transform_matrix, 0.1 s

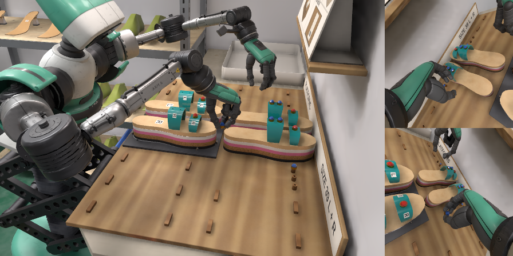R 580 -67 135, 4 0 -100, 80 60 3, 7, tips 14 35 124, 24 55 126, 6 59 125, -10 43 56, -22 42 51. L 662 163 162, 2 -2 -100, -84 54 -2, 28, tips 16 -25 125, 24 -68 125, 7 -68 126, -10 -40 66, -21 -39 59. Base. Camera 666 -846 581, -18 84 -51, 98 21 0
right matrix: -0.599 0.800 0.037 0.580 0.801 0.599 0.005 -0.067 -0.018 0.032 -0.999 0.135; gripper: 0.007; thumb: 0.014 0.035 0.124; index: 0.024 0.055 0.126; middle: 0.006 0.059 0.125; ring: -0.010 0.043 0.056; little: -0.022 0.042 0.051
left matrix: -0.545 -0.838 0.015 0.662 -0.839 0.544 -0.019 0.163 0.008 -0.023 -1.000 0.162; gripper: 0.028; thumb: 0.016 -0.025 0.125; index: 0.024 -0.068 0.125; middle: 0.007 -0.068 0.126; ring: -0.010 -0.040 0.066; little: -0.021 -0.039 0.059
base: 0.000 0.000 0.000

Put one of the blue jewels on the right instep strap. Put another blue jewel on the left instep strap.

right matrix: -0.657 0.753 0.019 0.530 0.753 0.657 0.003 -0.046 -0.010 0.016 -1.000 0.152; gripper: 0.000; thumb: 0.016 0.045 0.121; index: 0.022 0.048 0.123; middle: 0.006 0.055 0.123; ring: -0.011 0.044 0.055; little: -0.021 0.041 0.051
left matrix: -0.459 -0.888 0.035 0.712 -0.889 0.458 -0.012 0.180 -0.005 -0.036 -0.999 0.158; thumb: 0.015 -0.025 0.125; index: 0.024 -0.069 0.125
